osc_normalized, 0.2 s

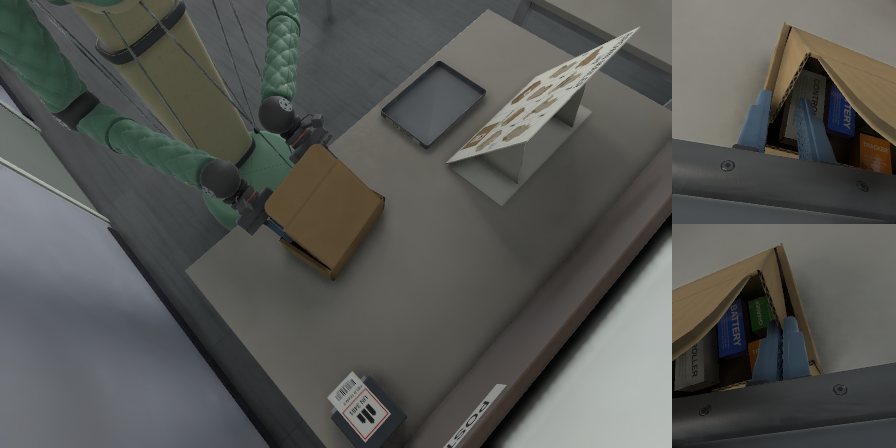R 610 -243 104, 81 2 -58, -5 -99 -10, 2. L 606 -37 106, 82 1 -58, 9 -99 10, 24. Base. Camera 941 -374 929, -29 25 -93, 80 59 -9

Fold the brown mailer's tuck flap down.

[0.000, 0.000, 0.000, 0.000, 0.000, 0.000, 1.00, -0.090, 0.007, 0.060, -0.018, 0.005, -0.014, 0.45, 0.000, 0.000, 0.000]
